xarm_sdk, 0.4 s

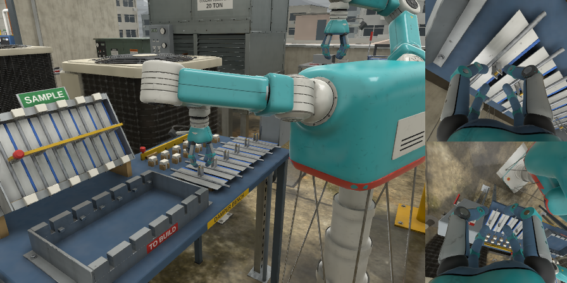R 271 -197 396, 0 0 -100, 0 100 0, 40, tips 0 -27 123, 26 0 123, 0 26 123, -26 0 123. L 355 353 77, 0 0 -100, 94 35 0, 39, tips 0 26 123, 26 0 123, 0 -26 123, -26 0 123. Base. Camera -448 859 488, 77 -54 -34, -57 -82 -1
right.set_servo_cartesian([270.7, -196.7, 396.2, 179.8, 0.3, 179.9])
right.set_gripper_position(268)
right.move_thumb(0.0, -26.7, 123.1)
right.move_index(26.4, 0.0, 123.0)
right.move_middle(0.0, 26.4, 122.9)
right.move_ring(-26.4, 0.0, 122.9)
left.set_servo_cartesian([354.7, 353.0, 76.9, -179.9, 0.2, 110.7])
left.set_gripper_position(265)
left.move_thumb(0.0, 26.5, 123.2)
left.move_index(26.4, 0.0, 123.1)
left.move_middle(0.0, -26.2, 123.0)
left.move_ring(-26.4, 0.0, 123.1)
base.move(0.0, 0.0, 0.0)

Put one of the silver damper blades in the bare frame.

right.set_servo_cartesian([270.0, -196.8, 396.4, 179.8, 0.3, 179.9])
right.set_gripper_position(271)
right.move_thumb(0.0, -26.9, 123.5)
right.move_index(26.8, 0.0, 123.0)
right.move_middle(0.0, 26.8, 123.0)
right.move_ring(-26.8, 0.0, 123.0)
left.set_servo_cartesian([355.4, 353.1, 73.1, -180.1, 0.2, 110.7])
left.set_gripper_position(254)
left.move_thumb(0.0, 24.5, 123.2)
left.move_index(24.5, 0.0, 123.1)
left.move_middle(0.0, -24.3, 123.1)
left.move_ring(-24.5, 0.0, 123.1)
base.move(0.2, 0.0, 0.0)
